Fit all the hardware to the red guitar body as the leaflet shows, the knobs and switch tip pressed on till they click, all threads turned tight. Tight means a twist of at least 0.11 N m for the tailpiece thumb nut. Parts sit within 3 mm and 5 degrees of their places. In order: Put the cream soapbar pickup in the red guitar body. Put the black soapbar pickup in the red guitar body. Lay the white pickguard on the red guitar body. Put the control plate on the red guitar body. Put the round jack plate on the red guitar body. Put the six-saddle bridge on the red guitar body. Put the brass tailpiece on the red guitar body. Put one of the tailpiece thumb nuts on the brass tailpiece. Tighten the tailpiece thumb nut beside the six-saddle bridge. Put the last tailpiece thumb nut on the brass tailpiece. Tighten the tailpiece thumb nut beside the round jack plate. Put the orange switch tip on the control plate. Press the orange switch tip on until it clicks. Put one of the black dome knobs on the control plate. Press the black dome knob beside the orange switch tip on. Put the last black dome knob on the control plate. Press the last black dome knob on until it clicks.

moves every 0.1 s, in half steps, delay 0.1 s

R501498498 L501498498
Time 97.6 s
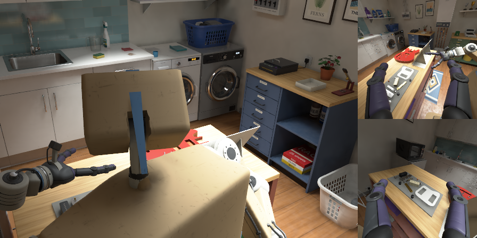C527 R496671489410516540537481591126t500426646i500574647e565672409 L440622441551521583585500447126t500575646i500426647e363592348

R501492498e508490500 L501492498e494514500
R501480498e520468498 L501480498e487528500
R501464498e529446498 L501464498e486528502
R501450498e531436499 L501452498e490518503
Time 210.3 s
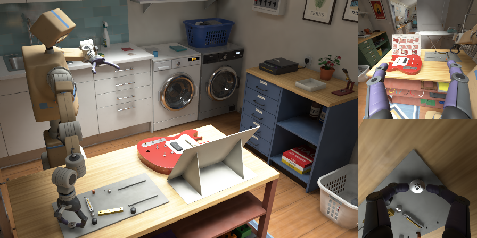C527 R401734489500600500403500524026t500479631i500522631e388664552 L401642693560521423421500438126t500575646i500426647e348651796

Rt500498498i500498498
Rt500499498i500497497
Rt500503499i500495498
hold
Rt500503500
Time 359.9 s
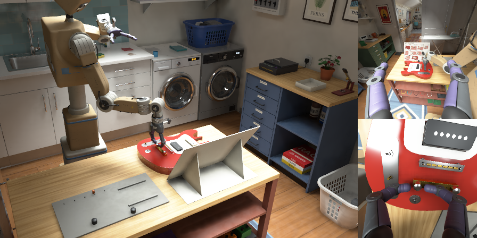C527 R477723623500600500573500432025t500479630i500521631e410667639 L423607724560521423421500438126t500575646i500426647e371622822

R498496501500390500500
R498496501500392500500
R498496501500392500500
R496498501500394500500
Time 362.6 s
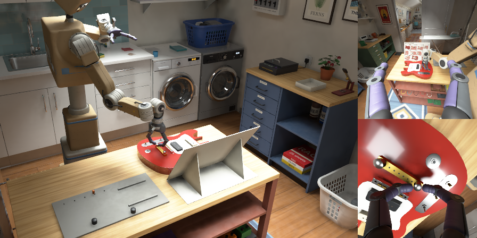C527 R477723623500600500410500544016t500484630i500516631e420663637 L423607724560521423421500438126t500575646i500426647e372622822

R496496501499506498500t500498500i500499500
R496496501499546498500t500501499i500495497
R498496501502588499500t500505497i500490494
R499496502502608499500t500507496i500486492
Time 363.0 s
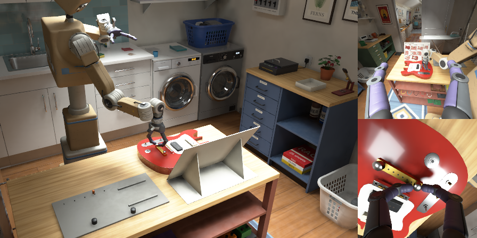C527 R477723623500600500417500556015t500483630i500515631e419663637 L423607724560521423421500438126t500575646i500426647e372622822

R498496501500610500500i500488493
R498496501500612500500t500507496i500486493
R500498500500612500500
R498498501500614500500t500507497
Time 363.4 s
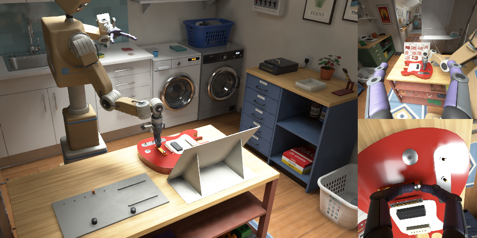C527 R477723623500600501495499600011t500486628i500513630e414666640 L423607724560521423421500438126t500575646i500426647e372622822

R498498499500612500500
R498498499500612500500
R498498499500612500500
R498498499500610500500
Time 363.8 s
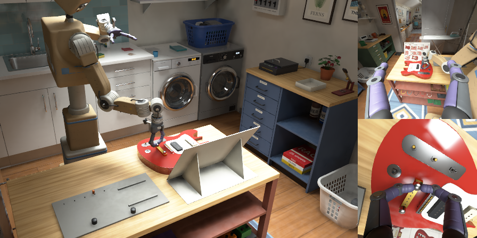C527 R477723623500600500572499570010t500486629i500513630e411667640 L423607725560521423421500438126t500575646i500426647e372622822

R498498499500610500500
R498498499500612500500
R498498499500612500500
R496498499500612500500
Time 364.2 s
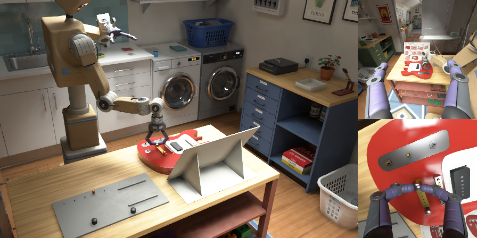C527 R477723623500600500600500504010t500486629i500513630e411667639 L423607725560521423421500438126t500575646i500426647e372622822

R496498499500612500500
R496498499500610500500
R496498499500612500500
R496498499500612500500
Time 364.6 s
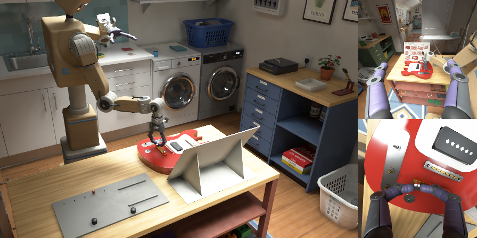C527 R477723623500600500570500429010t500486629i500513630e411667638 L423607724560521423421500438126t500575646i500426647e372622822

R496498501502604499500
R496498501500566500500
hold
hold
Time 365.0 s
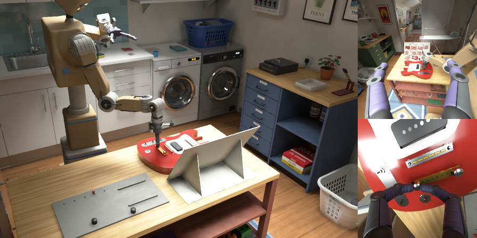C527 R477723623500600500508500400010t500486629i500513630e412666637 L423607724560521423421500438126t500575646i500426647e372622822

hold
R496498501500544500500t500512493i500480487
R496498501502592499500t500516489i500474481
R496498501502610499500
